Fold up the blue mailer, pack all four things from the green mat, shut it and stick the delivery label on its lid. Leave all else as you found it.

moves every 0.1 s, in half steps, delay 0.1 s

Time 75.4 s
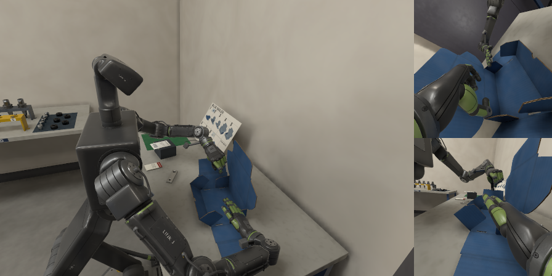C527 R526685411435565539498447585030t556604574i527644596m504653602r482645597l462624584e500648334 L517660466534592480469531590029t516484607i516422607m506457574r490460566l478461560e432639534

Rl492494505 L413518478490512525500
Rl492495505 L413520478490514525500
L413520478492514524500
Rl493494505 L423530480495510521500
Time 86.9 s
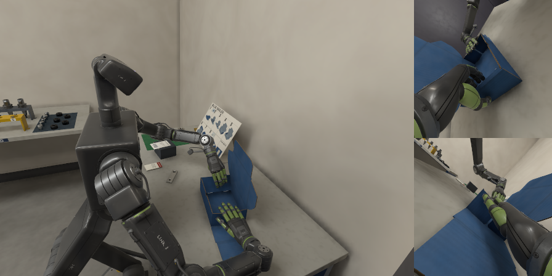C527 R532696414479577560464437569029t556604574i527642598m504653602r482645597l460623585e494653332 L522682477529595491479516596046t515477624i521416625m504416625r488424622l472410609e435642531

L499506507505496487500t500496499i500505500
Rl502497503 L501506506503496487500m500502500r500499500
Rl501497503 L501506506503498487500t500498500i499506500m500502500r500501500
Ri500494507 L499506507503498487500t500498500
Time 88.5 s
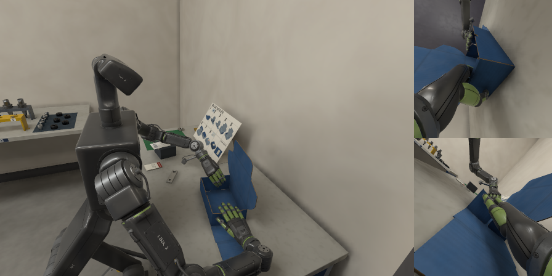C527 R532696414479577560464437569030t556604574i527644596m504653602r482645597l460622586e494653332 L523685481556583498478517596017t516459620i521427625m504426624r488426621l472410609e423644533

Lt500495499i500507499m500503500r500501500
Lt501494498i500507499m500503500r500501500l500501500
Ri501492508 Lt501493498i499507499m500503500r500502500
Rl501498503 Lt501492497i499508499m500503500
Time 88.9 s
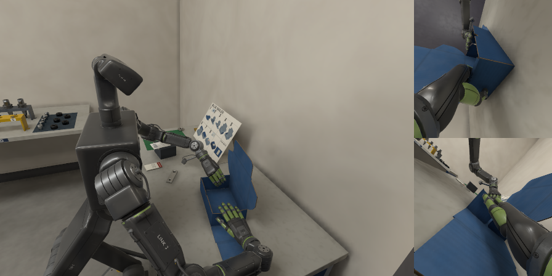C527 R532696414479577560464437569030t556604574i527644597m504653602r482645597l460622586e494653332 L523685481556583498478517596008t516455620i521433624m505430624r488428621l472411609e423644533

Lt501490496i500507498m500503499r500502500l500502500
Rl501498503 Lt501489496i500507498m500504499r500502500
Lt501488495i500507498
Rl501497503 Lt501488495i499508498r500502500l500502500
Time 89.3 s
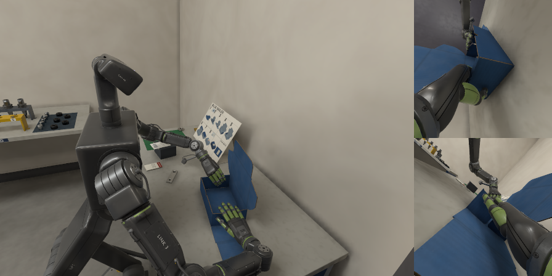C527 R532696414479577560464437569029t556604574i527642598m504653602r482645597l460624584e494653332 L523685481556583498478517596005t516454620i521435624m505433624r488430621l472413609e423644533

Ri500494507l501498503 Lt502486493i499509497m500504499r500502500
Rl501497503 Lt502485493i500510497r500503500l500502500
Ri500494507 L500504496499500498500t502484492m500505499l500502500
Rl501498503 L500510496t502483492i500511497
Rl501497503 L500514496499498498500t503482491r500503499l500502500
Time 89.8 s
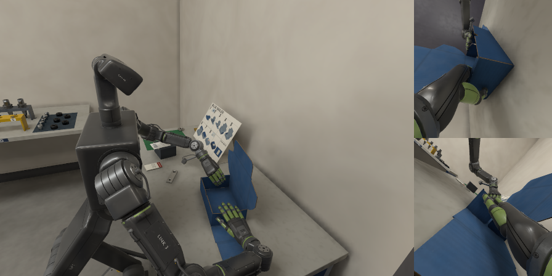C527 R532696414479577560464437569030t556604574i527644596m504653602r482645597l460623585e494653332 L523686481557582498478517596004t516454620i521435624m504433624r488431621l472416609e423645533

Ri500493508 L500520496501498497500t503481490i499512496m500505498r500504499l500502500
L500526496501500497500t503480489m500506498
L501530497t504479489i499513496l500502500
Ri501493507l501497503 L503532496501500502500i500514496m500507498l500502500
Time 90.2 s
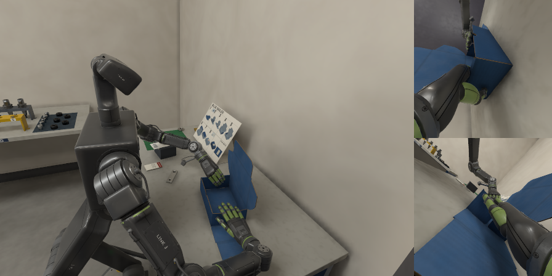C527 R532696414479577560465437569030t556604574i526645596m504653602r482645597l460621586e495653333 L523686481560580498479518596003t515453620i521436624m504433624r487431621l472418609e422645532

Ri502493507
Ri502493507 Ll500502500
Ll500502500
Ri502494507 Lt504482491i499513496m500506498
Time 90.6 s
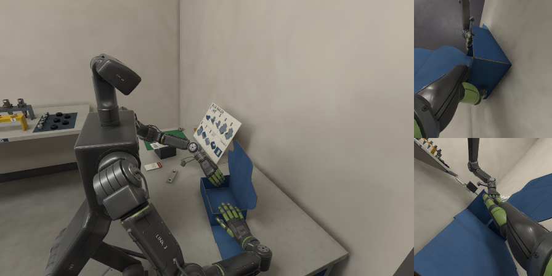C527 R532696414479577560465437569029t556604574i526642598m504653602r482645597l460621586e495653333 L523687481561579498479519596003t514453619i521436624m504433624r487431621l472421609e421646532

Rl502498503 L503524496t502492496i500506498m500503499r500502500l501500500
Ri503494506 L503520496t500499500i500501500m500501500r500501500l500499500
R499512498 L503514496t501500500i501500500m500501500r500501500l500502500
R496504497l502499501 L503504496t501499500r500501500l500506500
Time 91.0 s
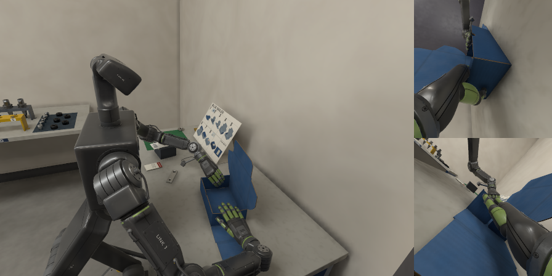C527 R532696414479577560465437569029t556604574i527643598m504653602r482645597l460622586e494653332 L523687481560580498479518596005t513454620i521435624m504433624r487431622l472421609e422646532

R496496497i501494506l501500501 L503498496i500501500l500508500
R496490497 L501494497t501497499l500509500
R497490499 L499492498t501496499
R497494499l500497503 Lt501495498r500500499
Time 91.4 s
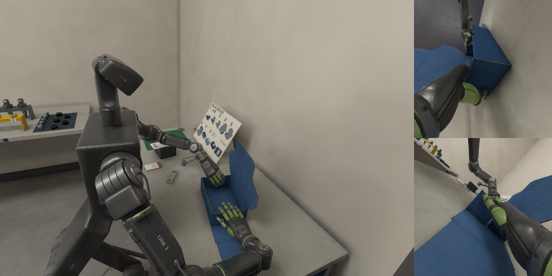C527 R532694414479578559464438570027t556604574i528637603m504653602r482645597l461623586e494652331 L523687481559581498479518596007t513456621i521435625m504433624r487431622l472430609e422645532

Ri499499501l500496504 Ll500504500
Ri498500500l500501499 Lt501494497
R497500499500500500500i498501500 Lt501493497i499502499l500505500
Ri499502499l500503497 Lm501501499l500505499
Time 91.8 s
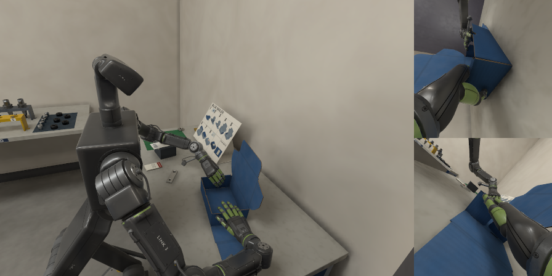C527 R532694414479579558464438570026t556604574i527637603m504653602r482645597l461622587e494652330 L523686481559581499479517596007t514456621i521435625m504433624r487431621l472430610e422645532

Ri499502498l500498502 Lt502492497r500500501
Ri499502498 L498496501r500501501l500506499
Ri500502498l499498501 Lt502491497r500504500
Ri500503497l499500499 Lt501490496i501502500
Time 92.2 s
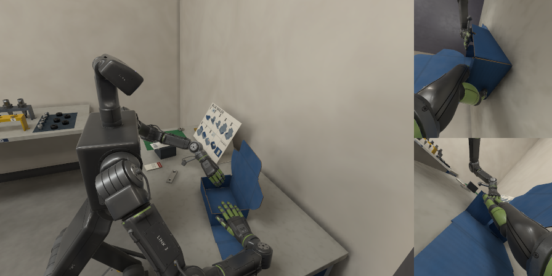C527 R532694414479578558464438570029t556604574i526641600m504653602r482645597l461621588e494652330 L523686481559581499479517596006t514456621i520435624m505433624r487432622l472431609e422645533

Ri500502497l499502497 Ll500506499
Ri501502497 Lt501489495m499500500r500503500l500506499
Ri501502497 Lr500503500l500506499
Lt502488494r500504500
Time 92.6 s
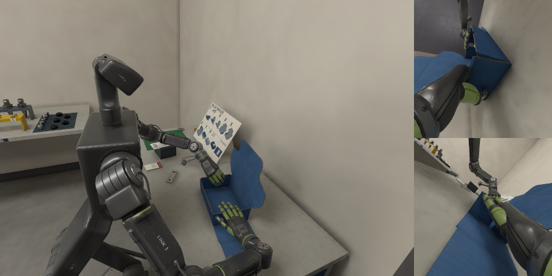C527 R532694414479578558464438570030t556604574i527644596m504653602r482645597l460623585e494652331 L523686481559581499479517596006t514455621i522435624m504434623r487434622l472433609e422645533

Lt501495498i500498501m500498502r501502500l500506500
Ri500500501 Lt501509503m500502502r501501500l501502500
Lt501510503i499498500l500501500
Ri500498502 Lt500509503m500505500r500500499
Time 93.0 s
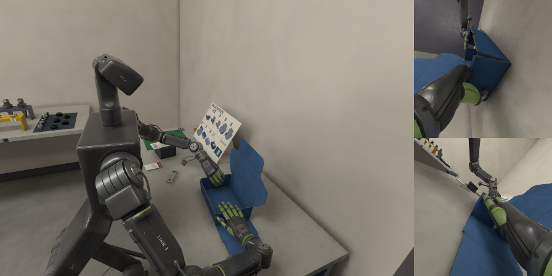C527 R532694414479578558464438570031t556604574i527645595m504653602r482645597l460623585e494652331 L523686481559581499478517596014t515462623i521433625m504434626r488435622l473435609e422645533

Ri500499500 Lt500503501i500502500m500500499r500501499
Lt500495499i500505500m500502499l500501500
Ri500500501 Lt501488496i500507499
Ri500499501 L498502501t501486495i500508498m501504499r500501500
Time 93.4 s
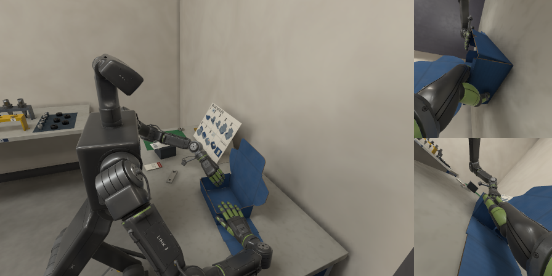C527 R532694414479579558464438570030t556604574i527644595m504653602r482645597l460623585e494652331 L523686481559581498478518596015t515465624i521434626m504435625r488435621l472435609e422645533

L497508499
Ri500497503 L496512497t501491497m500503499l500501500
R499502498i500496504 L498516496t502492498r500501500
Ri500500499 L498518496t503493498
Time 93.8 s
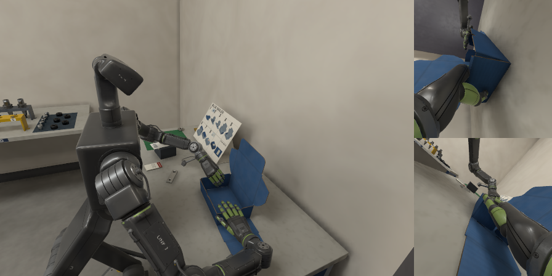C527 R532693414479578559464438570029t556604574i526643598m504653602r482645597l460623585e494652331 L523687482559580499478518596006t514460622i521439624m504438624r488436621l472436609e422646532

Ri501501498 L498520496t504493498
Ri501502496 L498524496
Ri501501497 L498528496t503492498r500501500
Ri501501497 L498528496
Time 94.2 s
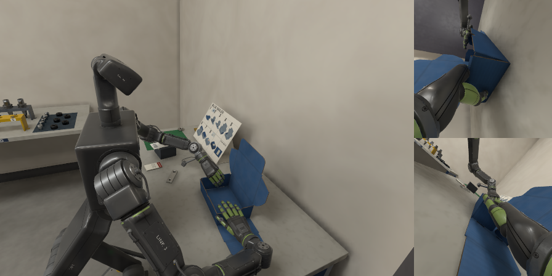C527 R532693414479578559464438570029t556604574i526643598m504653602r482645597l460623585e494652331 L523688481559581498478518596006t514460622i521439624m504438624r488437621l472436609e422646532

Ri501501497
Ri501501496 Lt503492497
Ri501501496 Lr500501500
Ri501501496
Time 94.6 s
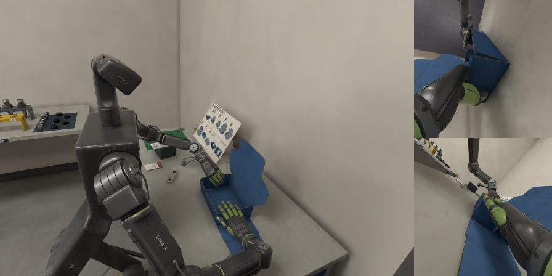C527 R532694414479578558464438570030t556604574i527644597m504653602r482645597l460623585e494652331 L523688481559581498477519596006t513460622i521439624m504438624r488438621l472436609e422646532

Ri500500501
Ri499498503 L496528497506502499500t503494498i500501500
Ri499498504 L497528499512502501500t503495499m500499500
Ri500500501 L497528499514502502500t503496499i499500500
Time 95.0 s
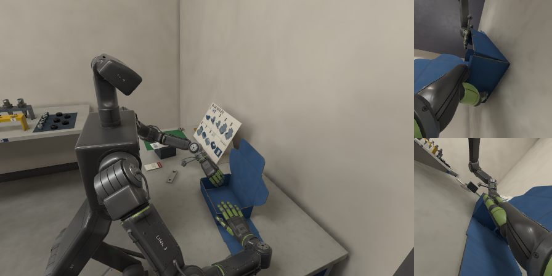C527 R532694414479579558464438570029t556604574i527643597m504653602r482645597l460623585e494652331 L523688481558581499478517596006t513460622i521439624m504438624r488438621l472436609e423646532

L498530501513502500500t503497500
L496530502513500500500i500501500
L496532502516500501500
L497532504518500500500
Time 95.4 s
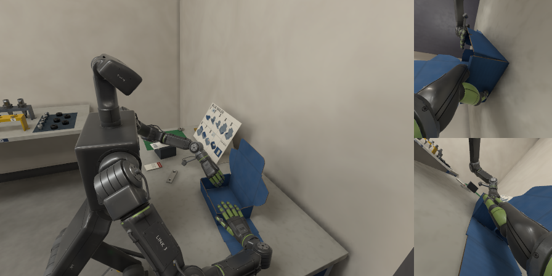C527 R532694414479578558464438570030t556604574i527644597m504653602r482645597l460623585e494652331 L523688482556583504478511597007t514460623i521438625m504437624r488438621l472436609e424645532

L496532504518500500500m500501500
L496532504515500499500
hold
hold
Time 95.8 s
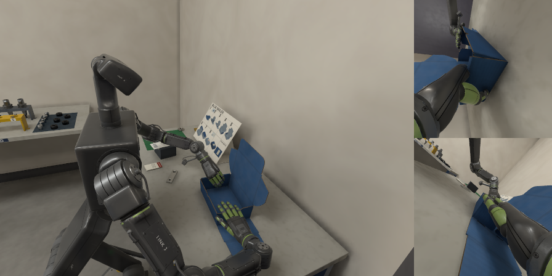C527 R532694414479578558464438570030t556604574i527644597m504653602r482645597l460623585e494652331 L523688482555583508478504598007t515459623i521437625m504437624r488438621l472436609e426645532

L496534506513498498500
L496534506515498499500
L496536506515500499500
L496538506515500499500
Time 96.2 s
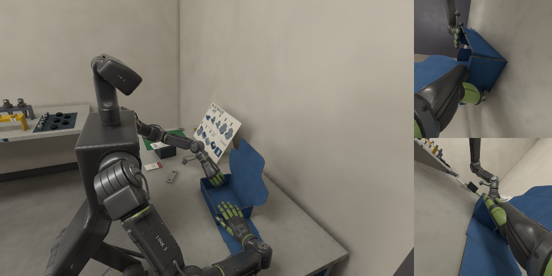C527 R532694414479578558464438570030t556604574i527644597m504653602r482645597l460623585e494652331 L523688482554583510479502598007t516458623i521436625m504437625r488438621l472436609e426644532

hold
hold
L496530504507496496500i500503499m500501500
L496522502502496495500t500499500i500501500
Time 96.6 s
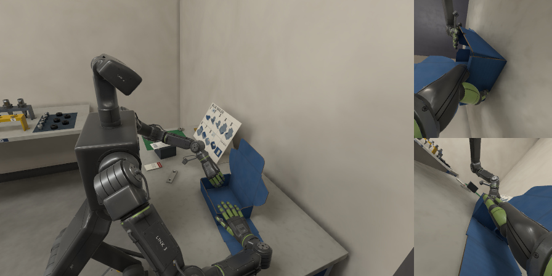C527 R532694414479578558464438570030t556604574i527644597m504653602r482645597l460623585e494652331 L523688482554584511479501598007t516458623i521436625m504437625r488438621l472436609e427644532

L499514498499496494500t500501500i500499500m500499500r500499500l500499500
Ri500501499 L498506496499498494500t500503500i500496500m500497500r500496500l500496500
L499498494496498493500t500505500i500494500m500494500r500494500l500494500
Ri500501499 L501488493493498495500t500515501i500493500m500493500r500493500l500493500
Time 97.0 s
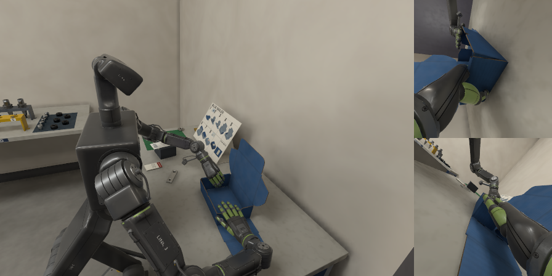C527 R532694414479578558464438570030t556604574i527645596m504653602r482645597l460623585e494652331 L523688482555583507478506597011t516460623i521433625m504435625r488435621l472434609e425645532

L497474495493500508500i500498500m500497500l500495500
Ri499499501 L495462498491502522500t500511501
L496458500488502530500
L496456502489502532500i500503500
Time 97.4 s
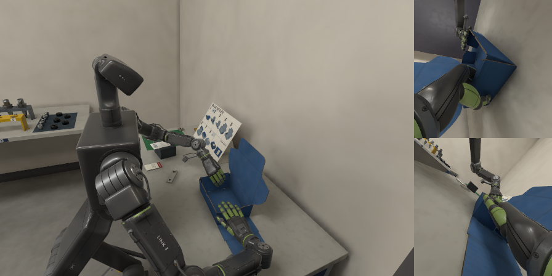C527 R532694414479578558464438570030t556604574i527645596m504653602r482645597l460623585e494652330 L522681480543590500478511597031t515476624i521428626m504430625r488430621l473428609e429642533

Ri500498501 L496450502494498532500
Ri500499501 L496446502498492532500t499500500
Ri500499501 L497446499501488533500
L496448493501488533500e548466498
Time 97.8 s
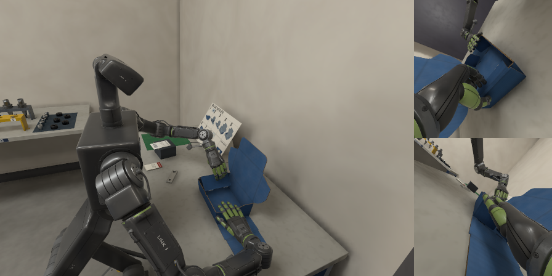C527 R532694414479578558464438570030t556604574i527644596m504654602r482645597l460623585e494652330 L521671481521598498471508595030t515476624i521431626m504431625r488429621l473428609e438636533

Rm500500499 L494458479501488533500
L492470466502488530500i500499500
L494486474501494520500
Rm500500501 L497494490
